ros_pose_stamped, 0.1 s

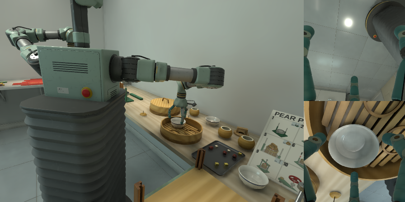R 352 -464 80, 0 0 -100, -73 68 0, 108, tips 0 -62 147, 53 31 147, -54 31 146. L 376 298 351, 0 0 -100, 0 -100 0, 142, tips 0 82 147, 71 -41 147, -71 -41 147. Base. Camera -593 -398 490, 94 13 -30, 15 -99 5
right_pose: {position: {x: 0.3518, y: -0.4637, z: 0.0802}, orientation: {x: -0.401, y: 0.916, z: 0.000, w: 0.001}}
right_gripper: {position: 0.1080}
right_thumb: {thumb_x: 0.0000, thumb_y: -0.0625, thumb_z: 0.1466}
right_index: {index_x: 0.0534, index_y: 0.0310, index_z: 0.1469}
right_middle: {middle_x: -0.0535, middle_y: 0.0308, middle_z: 0.1464}
left_pose: {position: {x: 0.3762, y: 0.2983, z: 0.3508}, orientation: {x: -1.000, y: 0.000, z: 0.001, w: 0.000}}
left_gripper: {position: 0.1421}
left_thumb: {thumb_x: 0.0000, thumb_y: 0.0820, thumb_z: 0.1466}
left_index: {index_x: 0.0711, index_y: -0.0410, index_z: 0.1465}
left_middle: {middle_x: -0.0711, middle_y: -0.0411, middle_z: 0.1465}
base: {forward: 0.0000, left: 0.0000, turn_left: 0.000}

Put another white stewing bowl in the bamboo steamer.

right_pose: {position: {x: 0.3267, y: -0.4813, z: 0.1160}, orientation: {x: -0.399, y: 0.917, z: 0.001, w: 0.001}}
right_gripper: {position: 0.1143}
right_thumb: {thumb_x: 0.0000, thumb_y: -0.0655, thumb_z: 0.1466}
right_index: {index_x: 0.0564, index_y: 0.0330, index_z: 0.1469}
right_middle: {middle_x: -0.0565, middle_y: 0.0328, middle_z: 0.1464}
base: {forward: -0.0001, left: 0.0002, turn_left: 0.000}
